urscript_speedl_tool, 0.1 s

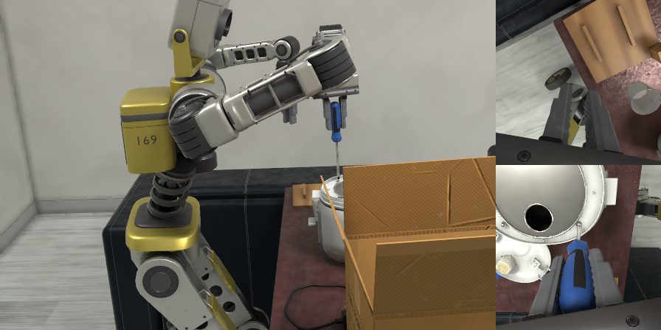R 180 495 1670, 3 100 0, -99 3 -13, 24. L 83 574 2013, -1 100 0, 72 0 -70, 15. Base. Camera 817, -2 33 94, 100 7 0

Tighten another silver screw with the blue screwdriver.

speedl(in_tool([-0.005, -0.001, 0.000, -0.04, 0.07, 2.15]), a=5) # right
rq_move(255) # right
speedl(in_tool([0.000, 0.000, 0.000, 0.00, 0.00, 0.00]), a=5) # left
rq_move(221) # left
set_base([0.000, 0.000, 0.00])
